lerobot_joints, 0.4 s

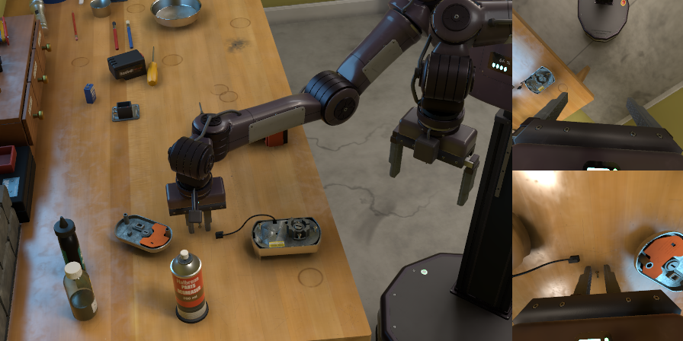R joints 50 17 14 46 -35 -104 146, 623 -434 13, -10 -10 -99, 72 -70 0, 22. L joints 132 0 -117 74 -78 47 159, 512 -13 266, 0 0 -100, 0 100 0, 110. Torso joints 759. Camera 1370 293 1070, -59 -46 -66, -59 81 -3
{"right_j1.pos": 50.4, "right_j2.pos": 17.4, "right_j3.pos": 14.3, "right_j4.pos": 45.8, "right_j5.pos": -35.1, "right_j6.pos": -103.7, "right_j7.pos": 146.5, "right_grip.pos": 20, "left_j1.pos": 132.0, "left_j2.pos": 0.1, "left_j3.pos": -117.2, "left_j4.pos": 74.0, "left_j5.pos": -77.9, "left_j6.pos": 47.3, "left_j7.pos": 158.6, "left_grip.pos": 100, "t1.pos": 758.7}

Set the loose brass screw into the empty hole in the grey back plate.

{"right_j1.pos": 50.4, "right_j2.pos": 17.6, "right_j3.pos": 13.9, "right_j4.pos": 45.3, "right_j5.pos": -34.9, "right_j6.pos": -103.0, "right_j7.pos": 146.4, "right_grip.pos": 20, "left_j1.pos": 132.0, "left_j2.pos": 0.0, "left_j3.pos": -117.3, "left_j4.pos": 73.8, "left_j5.pos": -77.9, "left_j6.pos": 47.4, "left_j7.pos": 158.5, "left_grip.pos": 100, "t1.pos": 758.7}
